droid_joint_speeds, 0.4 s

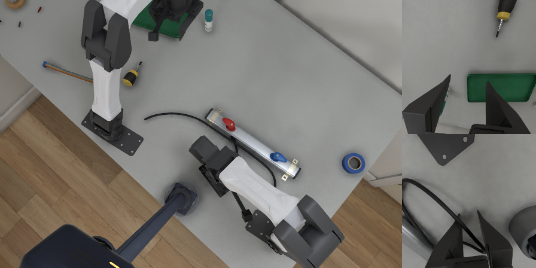R joints 77 0 128 52 91 8, 102 -103 19, 1 -2 -100, -93 36 -1, 35. L joints 1 25 76 79 90 1, 399 293 108, -1 0 -100, 0 100 0, 75. Camera 6 -72 1026, 18 13 -97, 53 -85 -1

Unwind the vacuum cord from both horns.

[-0.04, -0.02, -0.15, 0.23, 0.00, -0.01, 0.54, 0.00, 0.00, 0.00, 0.00, 0.00, 0.00, 0.00]
